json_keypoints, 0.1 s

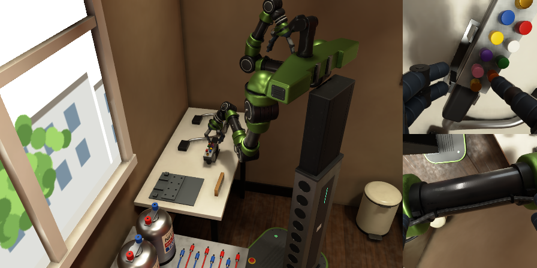R 276 -199 1551, 0 0 -100, 100 0 0, 126, tips 0 -75 146, 12 74 147, -12 74 147. L 554 29 979, 5 7 -100, 64 76 8, 44, tips 0 31 145, 12 -30 146, -12 -30 147. Base. Camera -663 1274 2261, 60 -56 -58, -71 -70 -5
{"right": {"points": [276.6, -198.8, 1670.8, 203.1, -198.7, 1551.1, 349.2, -198.7, 1550.5], "thumb": [0.0, -74.8, 145.6], "index": [11.5, 73.6, 146.7], "middle": [-11.5, 73.6, 146.7]}, "left": {"points": [548.1, 20.9, 1099.0, 574.3, 53.2, 982.0, 533.3, 4.5, 976.8], "thumb": [0.0, 31.2, 145.2], "index": [11.5, -29.6, 146.2], "middle": [-11.5, -30.0, 146.6]}, "base": [0.0, 0.0, 0.000]}

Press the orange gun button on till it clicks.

{"right": {"points": [275.7, -197.9, 1671.0, 202.3, -197.8, 1551.2, 348.4, -197.9, 1550.8]}, "left": {"points": [549.1, 16.5, 1098.3, 575.9, 48.7, 981.4, 534.8, -0.1, 976.1], "thumb": [0.0, 31.3, 145.1], "index": [11.5, -29.8, 146.2], "middle": [-11.5, -30.2, 146.6]}, "base": [-0.2, 0.0, 0.000]}
